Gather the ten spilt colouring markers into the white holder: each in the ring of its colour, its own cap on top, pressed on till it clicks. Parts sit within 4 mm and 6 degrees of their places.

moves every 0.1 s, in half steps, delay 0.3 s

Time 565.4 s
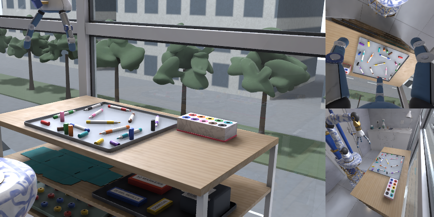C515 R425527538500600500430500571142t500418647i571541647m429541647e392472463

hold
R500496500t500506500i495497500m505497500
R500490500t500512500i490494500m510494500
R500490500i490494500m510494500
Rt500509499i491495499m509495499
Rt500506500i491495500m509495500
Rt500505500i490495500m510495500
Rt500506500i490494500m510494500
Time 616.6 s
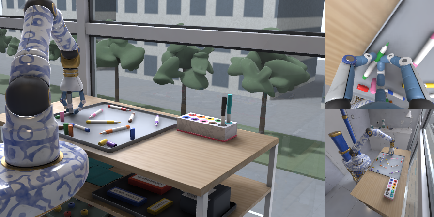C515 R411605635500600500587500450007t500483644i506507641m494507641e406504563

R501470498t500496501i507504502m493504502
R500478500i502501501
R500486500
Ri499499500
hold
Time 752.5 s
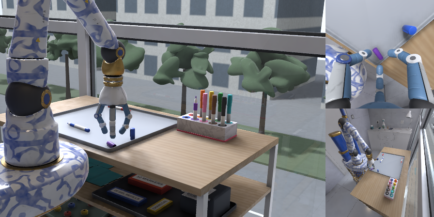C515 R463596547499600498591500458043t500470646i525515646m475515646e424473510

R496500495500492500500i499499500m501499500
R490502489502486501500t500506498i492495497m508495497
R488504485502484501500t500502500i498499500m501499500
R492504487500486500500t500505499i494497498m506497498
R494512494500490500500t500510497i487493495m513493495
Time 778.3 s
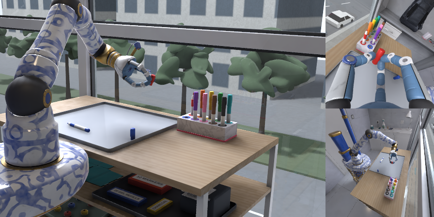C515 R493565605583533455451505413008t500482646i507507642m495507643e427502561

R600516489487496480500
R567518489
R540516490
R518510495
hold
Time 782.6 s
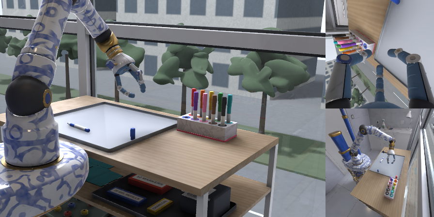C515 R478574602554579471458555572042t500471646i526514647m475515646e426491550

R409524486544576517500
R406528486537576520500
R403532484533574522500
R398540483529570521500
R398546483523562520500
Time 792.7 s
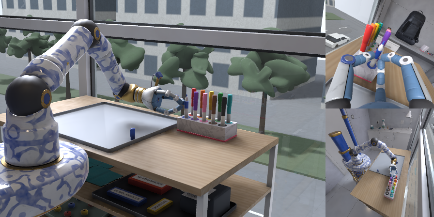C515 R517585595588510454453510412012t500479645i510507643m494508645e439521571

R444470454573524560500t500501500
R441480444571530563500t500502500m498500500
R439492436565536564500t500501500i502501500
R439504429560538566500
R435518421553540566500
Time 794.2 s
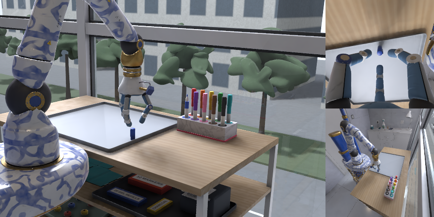C515 R477591564500600501402500478043t500471646i526515646m475515646e437476515

R500528500
R502534501t500504500m503498500
R500532500t500504500i496498500m504498500
R500524500t500504500i496498500
R500514500t500504500m504498500
Rt500504500i496498500m504498500
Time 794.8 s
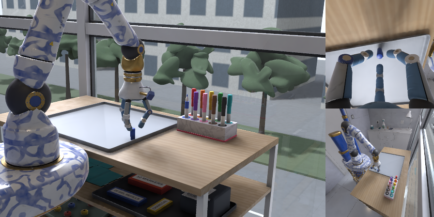C515 R477596564499600500402499478036t500474646i523513646m477513646e440478517

R498502499t500504500i496498500m503498500
Rt500504500i496498500m504498500
R500500500t500504500i496498500m504498500
Rt500504500i496498500m504498500
Rt500504500i496498500m504498500
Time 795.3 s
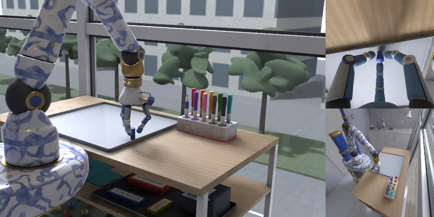C515 R477599564500600500402500478024t500480646i518510646m482510646e442479518

Rt500504500i496497500m504497500
Rt500504500i496497500m504497500
Rt500501500i499499500m501499500
Rt500504498i495497497m505497497
Rt500507496i490494494m510494494
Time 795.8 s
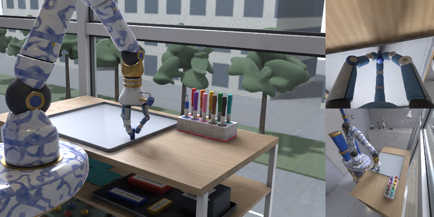C515 R477599564500600500402500478013t500486647i513508647m487508647e442479518

Rt500510494i487492492m512493492
R500498500t500509495i488493493
R502486501m511494494
R503468502
R512440508
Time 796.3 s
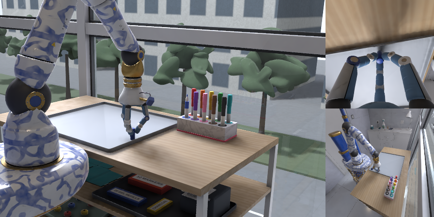C515 R477599564500600500402500478010t500487646i511507646m489507646e442479518

R527414518
R550398533
R574390548
R593398559
R605412566
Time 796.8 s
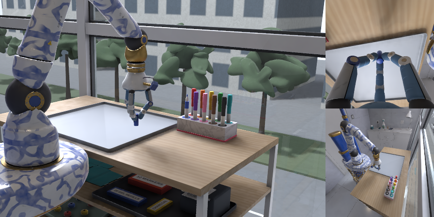C515 R481585567500600500402500478010t500487646i511507646m489507646e438476515

R613430572
R617448577
R605478569
R589502558
R555520536
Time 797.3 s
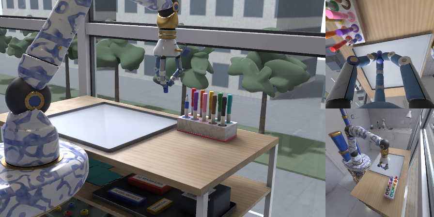C515 R508561584499600500402499478010t500487646i511507646m489507646e450483523

R527528518
R509520504
hold
R502502501
hold
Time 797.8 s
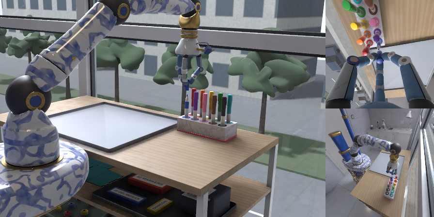C515 R524563594499600500402499478010t500487646i511507646m489507646e466500536

hold
R500506500498500499500
R502512501496500499500
R501518503496500499500
R500520500
R498524499
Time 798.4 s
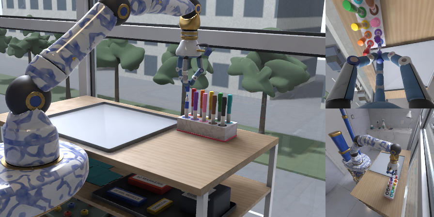C515 R524564594500600500402500478010t500487646i511507646m489507646e466501536

R500526500
R502524501
R501520498
R501516498
R500510500i489492493
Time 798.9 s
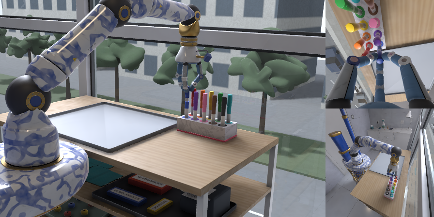C515 R524570594500600498402499478010t500487646i511507646m489507646e467502537

hold
hold
Rt500506497i492494495m508496496
R500502500t500502499i497498499m503498499
R500498500t500499500i500501500m499500500
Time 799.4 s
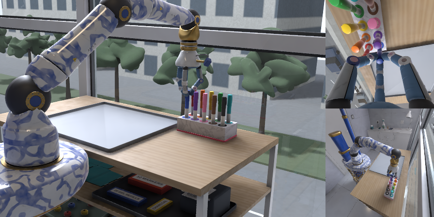C515 R524573594500600498402500478010t500487646i511507646m489507646e467502537

R500492500t500499500i501501500m499501500
R500482500t500498500i501501500m498501500
R494466501t500498500i502501500m498501500
R476442503t500495500i505503500m495503500
R453422510t500489500i510505500m490506500
R415420516t500488500i511506500m489506500
R386434523
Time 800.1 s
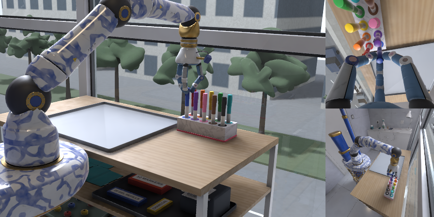C515 R524569594500600498402499478015t500484646i513508646m487508646e467502537

R379454524
R396474520
R425488515
R455494511
R478498505
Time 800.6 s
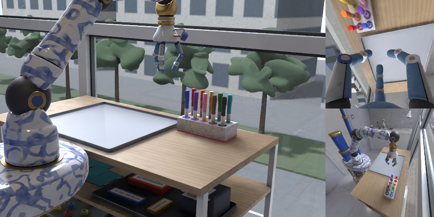C515 R501552599501600498402500478041t500471646i524514646m475514646e453490534

hold
hold
hold
hold
hold
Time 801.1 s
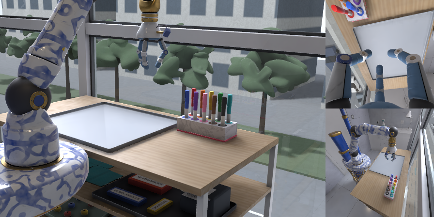C515 R490550602500600498402500478042t500471646i525515647m475514646e447486533

hold
hold
hold
hold
hold
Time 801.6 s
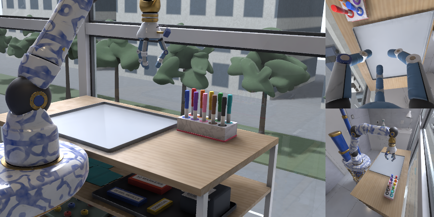C515 R490550602500600498402499478042t500471646i525515647m475514646e447486533

hold
hold
hold
hold
hold
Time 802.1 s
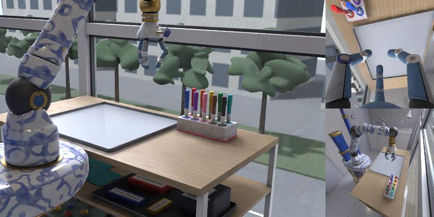C515 R490550602500600498402499478042t500471646i525515647m475514646e447486533

done
